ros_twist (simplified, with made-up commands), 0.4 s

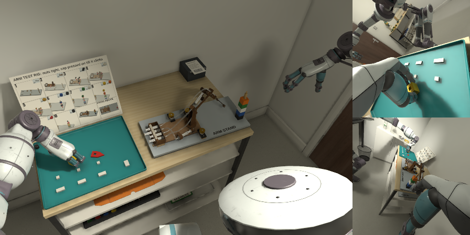R 805 -449 222, 0 1 -100, 9 100 1, 119, tips 21 -14 152, 30 130 154, 6 130 155. L 622 588 32, 22 -10 -97, 44 90 0, 25, tips 21 -36 153, 33 -81 154, 9 -81 154. Base. Camera -36 240 1015, 66 -9 -75, -10 -99 4

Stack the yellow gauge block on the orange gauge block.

right_twist: {linear: {x: 0.000, y: 0.000, z: 0.000}, angular: {x: 0.00, y: 0.00, z: 0.00}}
right_gripper: {position: 0.119}
right_thumb: {thumb_x: 0.000, thumb_y: 0.000, thumb_z: 0.000}
right_index: {index_x: 0.000, index_y: 0.000, index_z: 0.000}
right_middle: {middle_x: 0.000, middle_y: 0.000, middle_z: 0.000}
left_twist: {linear: {x: 0.000, y: 0.001, z: 0.023}, angular: {x: 0.00, y: 0.00, z: 0.00}}
left_gripper: {position: 0.010}
left_thumb: {thumb_x: 0.000, thumb_y: 0.000, thumb_z: 0.000}
left_index: {index_x: 0.000, index_y: 0.000, index_z: 0.000}
left_middle: {middle_x: 0.000, middle_y: 0.000, middle_z: 0.000}
cmd_vel: {linear: {x: 0.000, y: 0.000}, angular: {z: 0.000}}
